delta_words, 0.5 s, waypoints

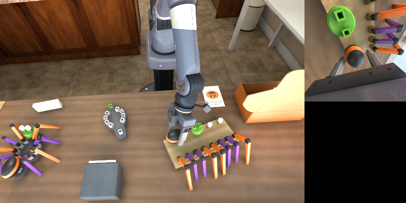R 48 617 288, -19 92 -34, 38 -25 -89, 68. Base. Camera 687, -6 80 59, 100 7 0

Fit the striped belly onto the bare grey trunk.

R down 7 ccw 1 close 51 B500500500
